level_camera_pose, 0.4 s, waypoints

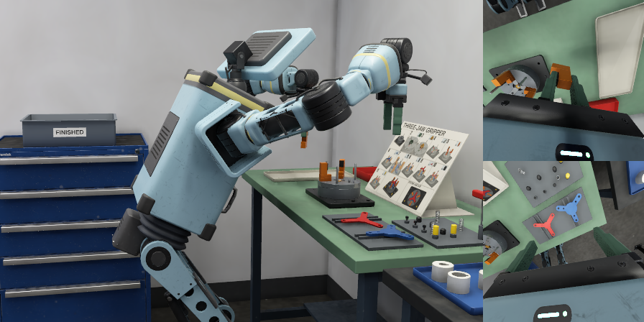R 415 178 1631, 1 100 0, -3 0 -100, 110. L 244 271 2267, -1 100 0, 26 0 96, 25. Base. Camera 487, 0 17 99, 100 -1 0
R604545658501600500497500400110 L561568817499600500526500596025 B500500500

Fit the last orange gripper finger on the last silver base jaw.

R604544658501600500497500400110 L576568793500600500591500541016
